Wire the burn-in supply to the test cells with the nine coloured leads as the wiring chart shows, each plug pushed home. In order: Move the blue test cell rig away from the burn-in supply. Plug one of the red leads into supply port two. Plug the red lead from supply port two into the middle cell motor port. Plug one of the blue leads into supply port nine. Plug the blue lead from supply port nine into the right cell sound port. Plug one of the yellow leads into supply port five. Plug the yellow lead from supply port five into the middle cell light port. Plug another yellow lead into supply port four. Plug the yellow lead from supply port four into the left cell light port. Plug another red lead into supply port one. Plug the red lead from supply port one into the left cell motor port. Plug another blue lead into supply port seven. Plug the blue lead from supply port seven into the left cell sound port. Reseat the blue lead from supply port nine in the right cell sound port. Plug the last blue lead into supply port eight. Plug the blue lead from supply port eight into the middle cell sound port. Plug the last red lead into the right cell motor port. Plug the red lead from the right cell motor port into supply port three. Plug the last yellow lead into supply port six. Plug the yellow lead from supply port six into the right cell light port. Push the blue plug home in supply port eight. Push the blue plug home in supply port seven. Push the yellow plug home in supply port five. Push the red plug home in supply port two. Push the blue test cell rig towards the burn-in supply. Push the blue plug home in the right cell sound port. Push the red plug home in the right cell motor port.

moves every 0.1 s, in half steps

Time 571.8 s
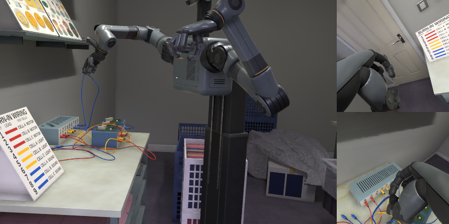C509 R395526703471593477454508588000t518537608i524551610m506544567r487542559e471468762 L513500520482598493592519535010t518472607i526435609m506456575r487460567e591530551

R482520444500492500500
R484528445500492500500
R483534447500492500500
R482538449500494500500
R485538448500494500500e456504465
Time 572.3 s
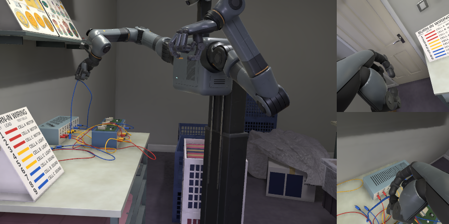C509 R391534689473593475449508585000t518537608i524551610m506544567r487542559e459470755 L513500521482598493592519535010t518472607i526435609m506456575r487460567e591530551

R486538449500494500500
R485536451500494500500i500496497
R489546459501494498500
R493552468503496499500
R496554481
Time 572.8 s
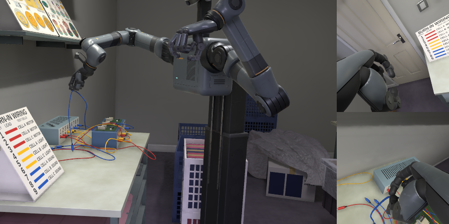C509 R388546677476594475445508583000t518537607i524551610m506544567r487542559e449473745 L513500520482598493592519535010t518472607i526435609m506456575r487460567e591530551

R498548489
R501528496500500500500
hold
hold
hold
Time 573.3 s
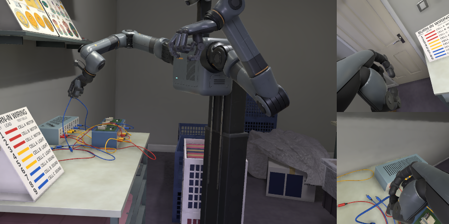C509 R388553676476594475445507583000t518537607i524551610m506544567r487542559e446476742 L513500521482598493592519535010t518472607i526435609m506456575r487460567e591530551

hold
hold
hold
R500500500
R498496499501500498500
R493488495505500496500
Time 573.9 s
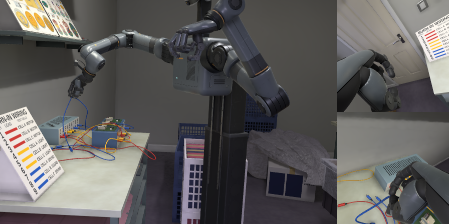C509 R388552676476594476445507583000t518537607i524551610m506544567r487542559e446476742 L513500521482598494592519535010t518472607i526435609m506456575r487460567e591530551

R490480490506500495500
R488478489507500493500
R490478490507498493500
R490478490507498493500
R491482492506500495500
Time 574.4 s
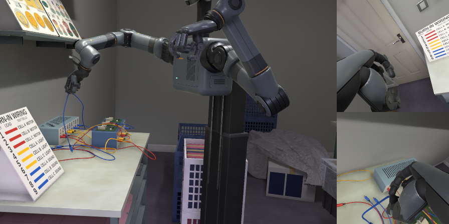C509 R385547674482597482444505583000t518537607i524551610m506544567r487542559e444475738 L513500520482598493592519535010t518472607i526435609m506456575r487460567e591530551

hold
R502502501
R509514508498500503500
R514522515494500505500
R518526517493500507500
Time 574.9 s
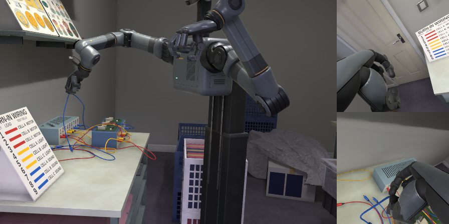C509 R386548674481596481444505583000t518537607i524551610m506544567r487542559e444475739 L513500520482598494592519535010t518472607i526435609m506456575r487460567e591530551

R521526519494500505500
R524528521494502505500
R529530522494504505500
R532530524495504504500
R531528526496504502500
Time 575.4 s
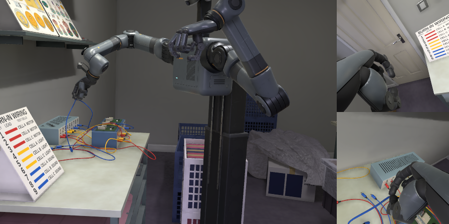C509 R393556680476594476446507584000t518537607i524551610m506544567r487542559e448476745 L513500520482598494592519535010t518472607i526435609m506456575r487460567e591530551

R531530526496504502500
R530534523498504503500
R533536523499504502500
R534538521499506502500e506500509
R534540521
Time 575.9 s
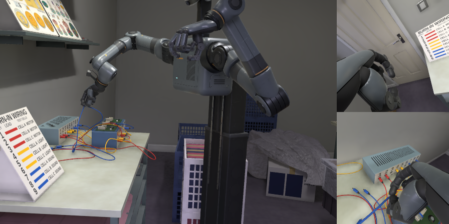C509 R402565687473593475449508586000t518537607i524551609m506544567r487542559e451477749 L513500521482598494592519535010t518472607i526435609m506456575r487460567e591530551

R532540520500504500500
R531538519500504500500
R524530514500504500500
R513516506
hold
